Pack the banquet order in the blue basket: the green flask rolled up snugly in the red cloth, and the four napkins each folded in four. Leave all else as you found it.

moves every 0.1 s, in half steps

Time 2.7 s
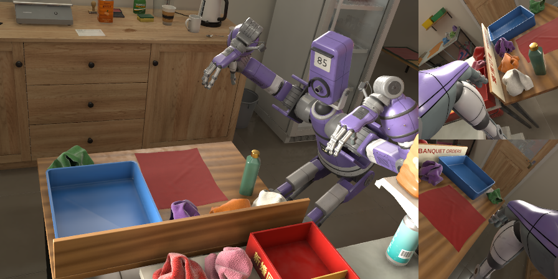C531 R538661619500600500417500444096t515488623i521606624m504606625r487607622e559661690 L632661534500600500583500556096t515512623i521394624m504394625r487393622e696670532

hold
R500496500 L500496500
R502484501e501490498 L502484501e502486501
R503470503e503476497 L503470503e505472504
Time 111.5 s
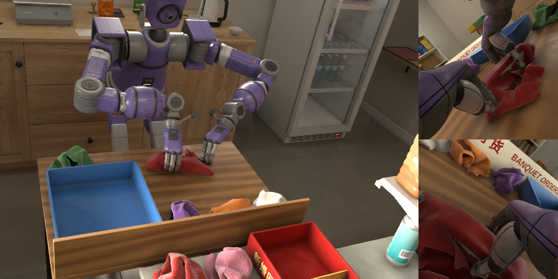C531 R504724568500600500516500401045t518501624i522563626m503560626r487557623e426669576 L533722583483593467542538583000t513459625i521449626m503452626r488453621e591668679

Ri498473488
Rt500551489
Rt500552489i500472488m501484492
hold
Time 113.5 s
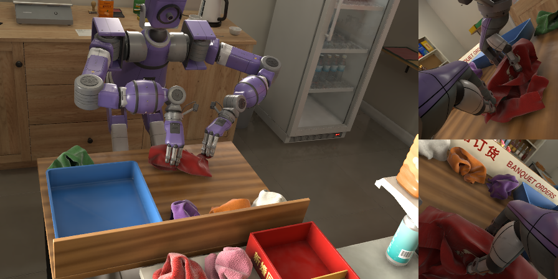C531 R505716567500600500516500401044t524501624i521563628m504558629r487555622e427666576 L532715584483593467542538583000t513459625i521449626m503452626r488453621e592665680

Rt497560483r501493497
R500498500t497561483i497460482
Rt497562482i496460481
hold
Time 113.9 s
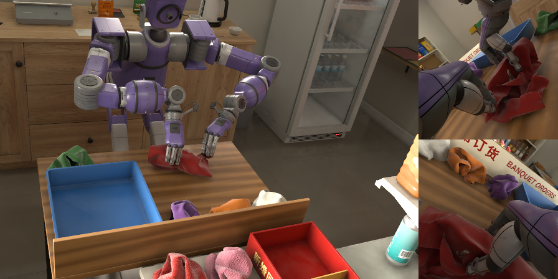C531 R505716567500600500516500401044t524501624i522562628m502557630r487554622e426666576 L532715584483593467542538583000t513459625i521449626m503452626r488453621e592665680

R500502500r502493497 L500502500
R500510500 L500508500
R500516500 L500512500
R500518500t497563482e500504500 L500512500
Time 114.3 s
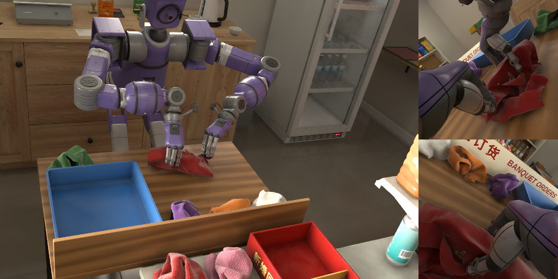C531 R505718567500600500516500401044t524500624i522562628m502557630r488554622e426667576 L532716584483593467542538583000t513459625i521449626m503452626r488453621e592665680

R500516500e500502500 L500512500
R500516500e502506501 L500512500
R500516500e502508501 L500512500
R500518500e502508501 L500512500
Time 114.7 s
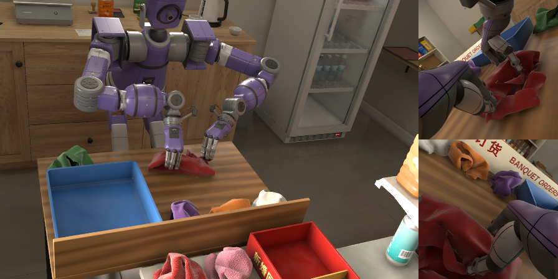C531 R505721567500600500516500401044t524500624i523562628m502557630r488554622e426668576 L532719584483593467542538583000t513459625i521449626m503452626r488453621e592667680

R500514500e502506501 L500510500
Re502506501 L500504500
R500510500
hold
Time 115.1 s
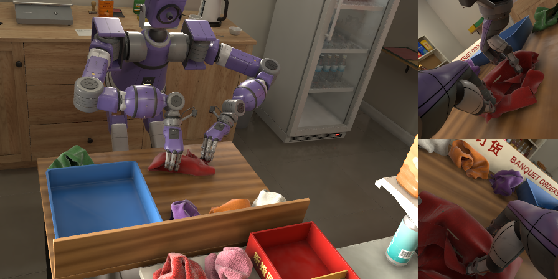C531 R505722567500600500516500401044t524500624i522561628m502557630r488554622e426669576 L532720584483593467542538583000t513459625i521449626m503452626r488453621e592668680

hold
hold
hold
R500512500t499560485i495464484m503480489r500495497
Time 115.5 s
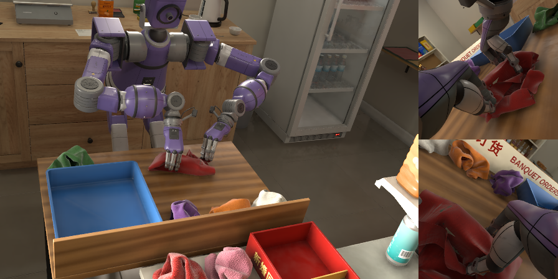C531 R505722567500600500516500401044t524500624i522561628m502557630r488554622e426669576 L532720584483593467542538583000t513459625i521449626m503452626r488453621e592667680

Rt498550492i497477492m502491494r499506501
Rt494521501i500511500m500519498r499526503
Rt491499501i501528499m500533498r500539501
Rt492492500i500531497m501534496r501531499
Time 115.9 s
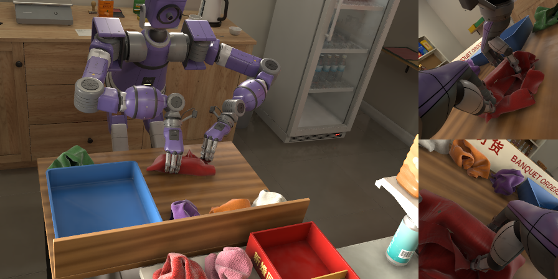C531 R505723567500600500516500401050t519510626i522575629m503575628r487578624e427669576 L532720584483593467542538583000t513459625i521449626m503452626r488453621e592667680

Rt495485498i499526495
Rt498494498i499511497r500508498
Rt500499499i499502499
hold
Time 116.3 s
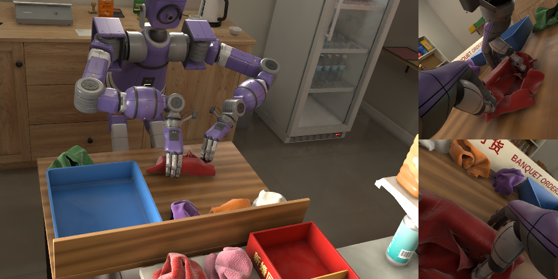C531 R505723567500600500516500401085t515497624i521598625m504597625r487596622e427669576 L532720584483593467542538583000t513459625i521449626m503452626r488453621e592667680

Rr500501500
hold
hold
R500468500
R500438500
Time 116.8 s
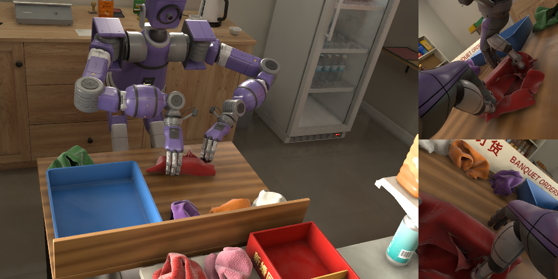C531 R505719567500600500516500401085t515497624i521597625m504597625r487597622e427668576 L532720584483593467542538583000t513459625i521449626m503452626r488453621e592667680

R500428500e500460494
R497434500500498500500e494460495
R490442499500492500500e484466497
R480450499500488500500e467472498
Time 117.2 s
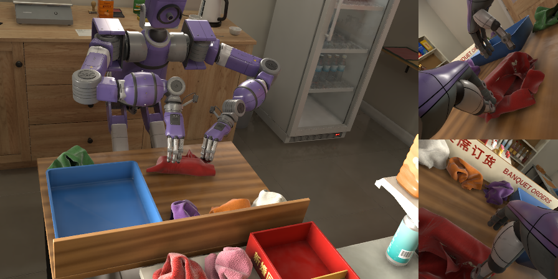C531 R504706567500600500519500402085t515497624i521597625m504597625r487597622e425661575 L532720584483593467542538583000t513459625i521449626m503452626r488453621e592667680

R464454495500486500500
R449458495500484500500
R436462495500484500500
R423466494502484501500
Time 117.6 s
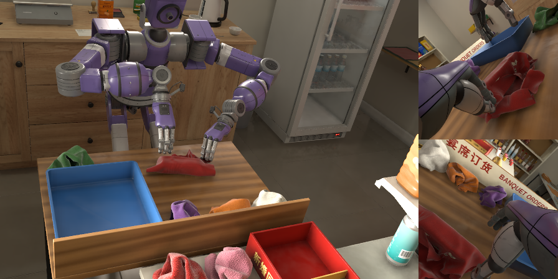C531 R492698566500600500530499405085t515497624i521597625m504597625r487597622e412657576 L532720584483593467542538583000t513459625i521449626m503452626r488453621e592667680

R413470493502484501500
R413478493500486500500e396486534
R441488494500492500500
hold
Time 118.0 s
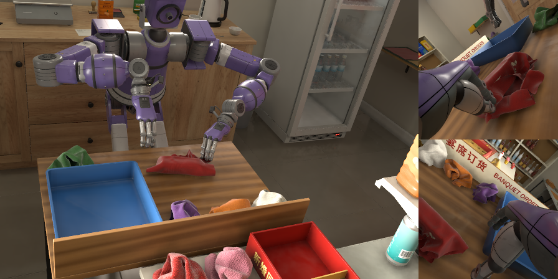C531 R478694565500600500537500407085t515497624i521597625m504597625r487597622e393654582 L532720584483593467542538583000t513459625i521449626m503452626r488453621e592667680

R500500500
hold
hold
L502478494505500497500
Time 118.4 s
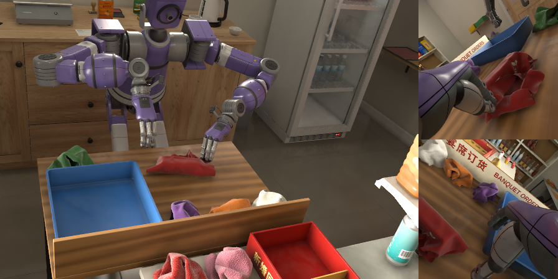C531 R478694565500600500537500407085t515497624i521597625m504597625r487597622e393654582 L532720584483593467542537583000t513459625i521449626m503452626r488453621e592667680

L505456488510500495500e503456479
L506444484511500494500
L506448481511500494500
L507456480512500495500
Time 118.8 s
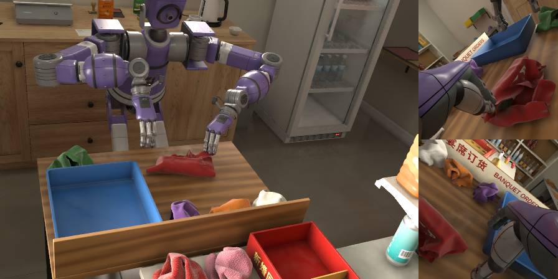C531 R478694565500600500537500407085t515497624i521597625m504597625r487597622e393654582 L534709581487596474543529585000t513459625i521449626m503452626r488453621e592659676

L507462477512500495500
L508470475511500494500
L507480474511500494500
L506486468510498495500
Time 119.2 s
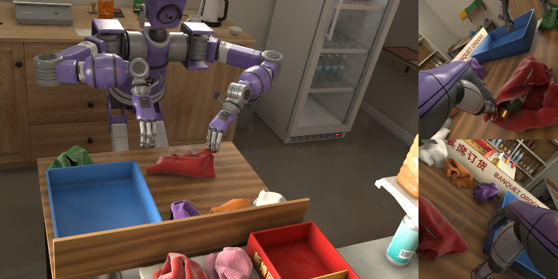C531 R478694565500600500537500407085t515497624i521597625m504597625r487597622e393654582 L535704576491598482544520587000t513459625i521449626m503452626r488453621e591654669

L506488463508496497500
L503492457505494497500
L501494450505494497500
L498494448505496497500
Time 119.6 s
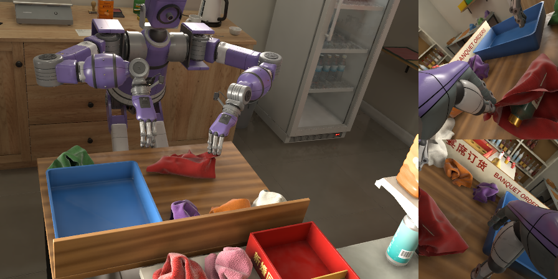C531 R478694565500600500537500407085t515497624i521597625m504597625r487597622e393654582 L536702567494599487542515590000t513459625i521449626m503452626r488453621e588652660

L498494445505496497500e475484446
L499496449505496497500e474488448
L501498450507496495500e474492454
L501502456507496498500e474498456
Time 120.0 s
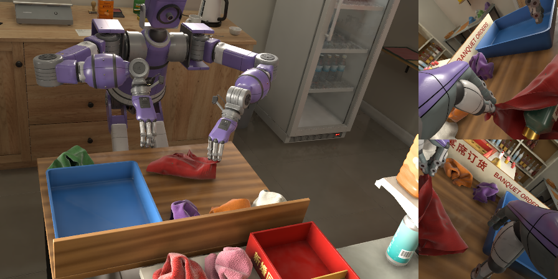C531 R478694565500600500537500407085t515497624i521597625m504597625r487597622e393654582 L536702557496600492540509591000t513459625i521449626m503452626r488453621e582651650

L501502459504498498500
L502512462504500498500
L502518462505500497500
L502526462
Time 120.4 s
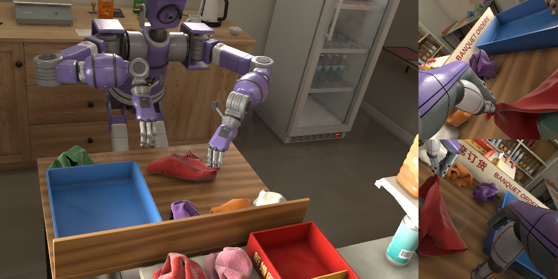C531 R478694565500600500537500407085t515497624i521597625m504597625r487597622e393654582 L536704549498600496539505592000t513459625i521449626m503452626r488453621e577651642

L503530463503500497500
L503536466503500497500
L503538466505500497500
L502544467
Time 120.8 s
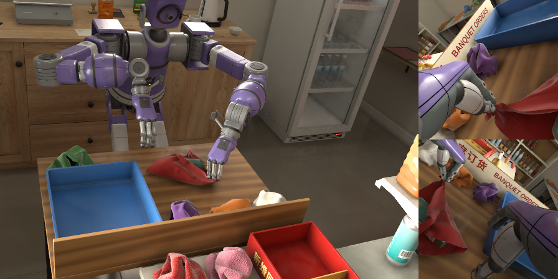C531 R478694565500600500537500407085t515497624i521597625m504597625r487597622e393654582 L537712542499600499539501592000t513459625i521449626m503452626r488453621e571655635

L504544471504500498500
L503528481
L501510493
hold
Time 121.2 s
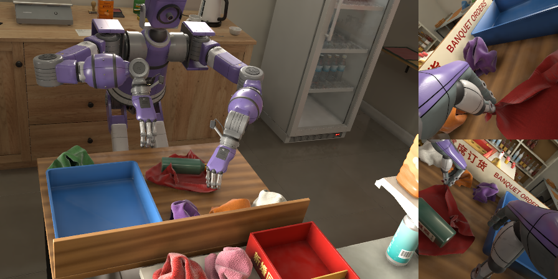C531 R478694565500600500537500407085t515497624i521597625m504597625r487597622e393654582 L537716538500600500540500592000t513459625i521449626m503452626r488453621e567659631

hold
hold
hold
hold
R527502502500504500500t500504500i500496500m500497500r500498500 L507502504
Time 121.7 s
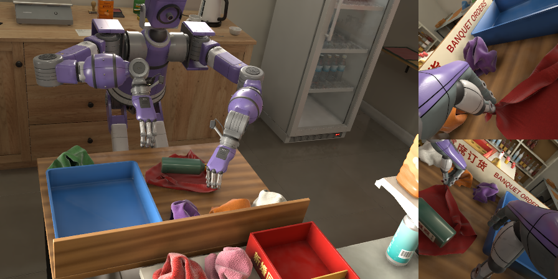C531 R478694565500600500537500407085t515497624i521597625m504597625r487597622e393654582 L537716539500600500539500592000t513459625i521449626m503452626r488453621e567659631

R553506503500510500500t500505500i500494500m500495500r500495500 L518502507500502500500
R565510504500512500500t500503500i500498500m500499500r500495500 L523504510500504500500
R563514504500512500500t500511501i500494501m500497500 L522504511500504500500
R556516506500512500500t500501500i501499500 L518504510500504500500e511496512
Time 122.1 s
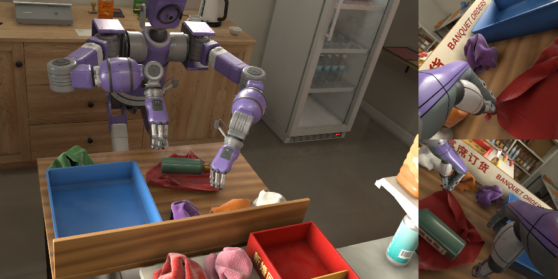C531 R490696565500600500530500405074t515503624i520592625m504594625r487592622e407655577 L541717540500600500541500591000t513459625i521449626m503452626r488453621e569660633

R553520506500512500500 L516502512500504500500
R551524505500512500500 L519500511500504500500
R549528505500512500500i500501500e558508495 L518502513500504500500
R544530507498512499500 L518502513500506500500
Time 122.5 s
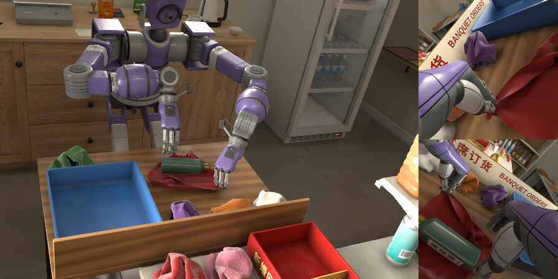C531 R499700566500600501523501403073t515503624i521591625m504592625r487592622e421657575 L544717542500600500544500590000t513459625i521449626m503452626r488453621e571660635

R542530507498512499500 L515502513
R539532507500512500500 L517502514501504498500
R536532507500510500500 L515500513
R530540508 L514500515500502500500
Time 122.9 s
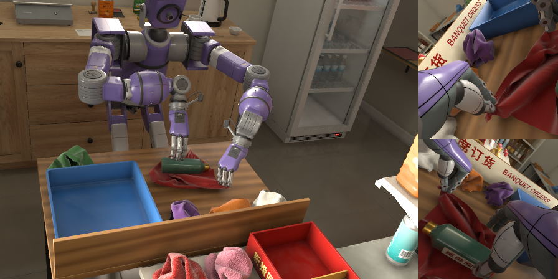C531 R508707568500600500514500401074t515502624i521592625m504592625r487592622e431661575 L548718545500600500547500588000t513459625i521449626m503452626r488453621e574660638

R526544507 L514500515
R516530503 L508500509
R506512502
hold
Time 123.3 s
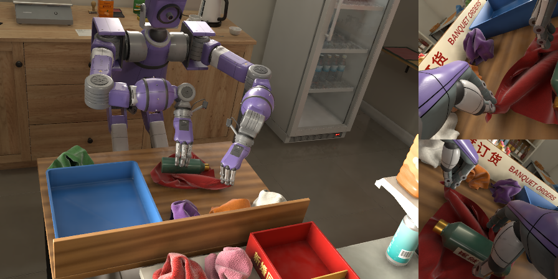C531 R512713569500600500513500401074t515502624i521592625m504592625r487592622e435664576 L550718547500600500547500588000t513459625i521449626m503452626r488453621e575660640

hold
R500510500t500504500i500496500m500497500r500497500
R500522500t500506500i500494500m500495500r500495500e500504500
R500528500m500495500r500495500
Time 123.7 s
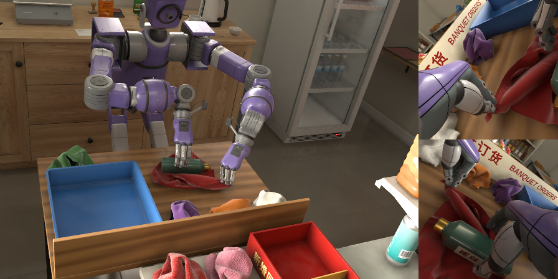C531 R512715569500600500513500401068t515506624i521588625m504589625r487589622e435665576 L550718547500600500547500588000t513459625i521449626m503452626r488453621e575660640

R500526500t500506500i500497500m500499500
R500526500t500515500i500492500m500496500r500498500
R500526500t499500500i500499500m500499500
R500518500t500496500m500499500
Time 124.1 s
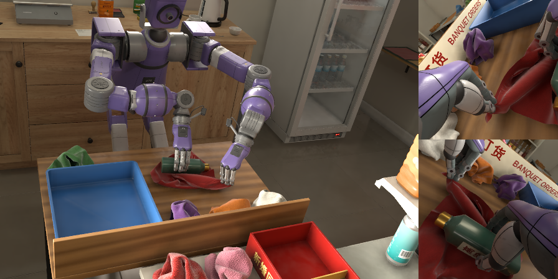C531 R512721569500600500513500401052t515516624i521582625m504585625r487586622e435668577 L550718547500600500547500588000t513459625i521449626m503452626r488453621e575660640

Ri500504500
hold
R500500500
Rt500504500i500497500m500497500r500497500
Rt500506500i500495500m500495500r500495500
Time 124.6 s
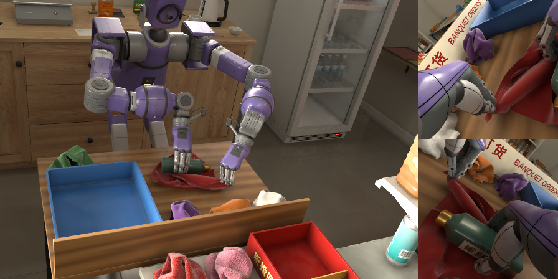C531 R512721569500600500513500401057t515511624i521584625m504584625r487584622e435668577 L550718547500600500547500588000t513459625i521449626m503452626r488453621e575660640

Ri500495500m500495500r500495500
Rt500504500i500495500m500495500r500495500
Rt500504500i500495500m500495500r500495500
Ri500495500m500495500r500495500
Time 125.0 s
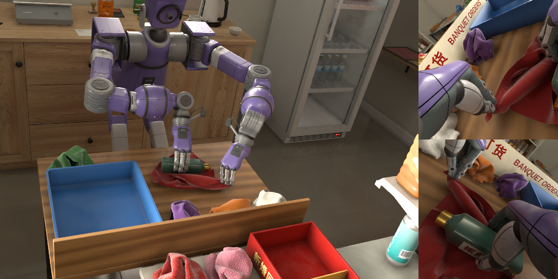C531 R512721569500600500513500401046t515516624i521578625m504578625r487578622e435668577 L550718547500600500547500588000t513459625i521449626m503452626r488453621e575660640

Rt500504500i500495500m499500500r500495500
Rt500507500m500499500r500495500
Rt502524495i499488498m500494499r500497500
Rt503539487i499480495m501489497r500495499
Rt504542484i499477493m500488496r501493498
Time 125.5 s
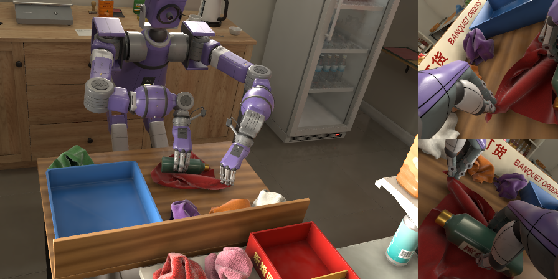C531 R512721569500600500513500401042t516519624i521576625m504576625r487576622e435668577 L550718547500600500547500588000t513459625i521449626m503452626r488453621e575660640

Rt504543484i500473493m500485496
Rt503542484
hold
Rt502543483r500494499
R500498500
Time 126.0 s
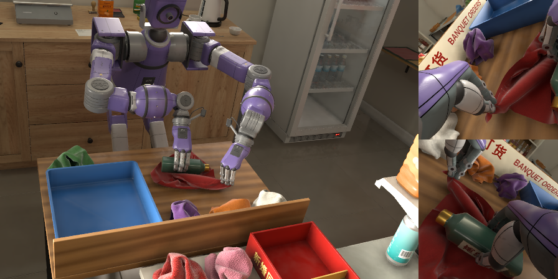C531 R512721569500600500513500401041t517519625i521575626m503575625r488575621e435668577 L550718547500600500547500588000t513459625i521449626m503452626r488453621e575660640

R498490499
R498478499
R496468499
R496466499
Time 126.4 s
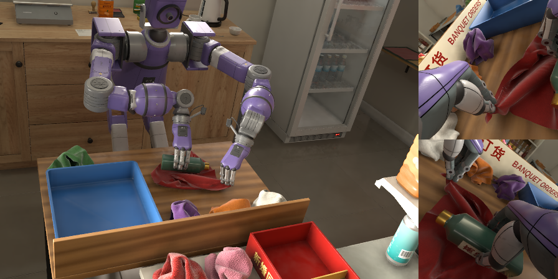C531 R512718569500600500513500401041t516519625i521575626m503575625r487575621e434667576 L550718547500600500547500588000t513459625i521449626m503452626r488453621e575660640

R496464499
R498468499
R500478500
Re501490498
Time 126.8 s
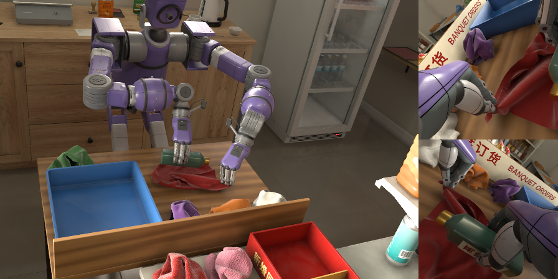C531 R511713568500600500513500401041t516519625i521575626m503575625r487575621e434664576 L550718547500600500547500588000t513459625i521449626m503452626r488453621e575660640

hold
hold
R485474490500498500500
R472452478500496500500
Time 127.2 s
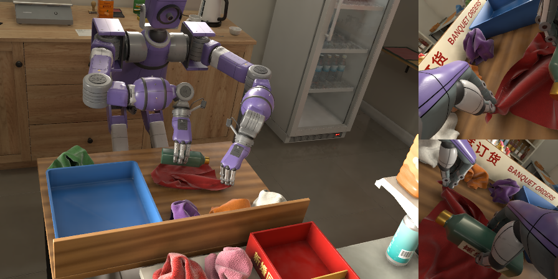C531 R510711568500600500514500401041t516519625i521575626m503575625r487575621e433663576 L550718547500600500547500588000t513459625i521449626m503452626r488453621e575661640

R460442470500494500500
R458452469500494500500t501543483i499474492m501487496r501494499e449470498
R454460465500494500500e439474500 L502500501
R449470461500494500500e436482503
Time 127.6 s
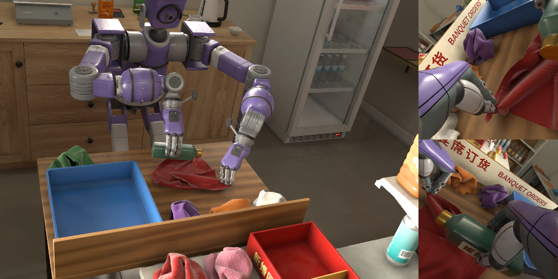C531 R502701561500600500518500402041t516519625i521575626m504575625r488575622e422657575 L550718547500600500547500588000t513459625i521449626m503452626r488453621e575660640

R440480456500492500500e432490508
R437484451500492500500e427492511
R431486445500492500500e423494515
R425488440500494500500e425496519
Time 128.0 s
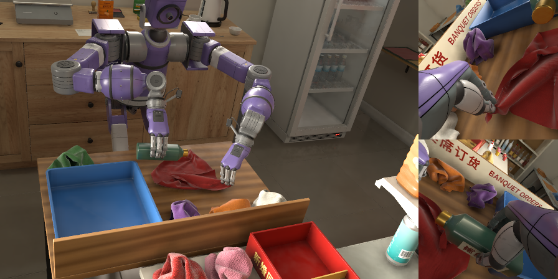C531 R489698551500600500523500403041t516519625i521575625m504575625r488575622e407656577 L550718548500600500547500588000t513459625i521449626m503452626r488453621e576661640

R422490440500494500500e427498524
R422492440500492500500e430498526
R424496442500492500500e437500527
R425496443498494499500e445500527
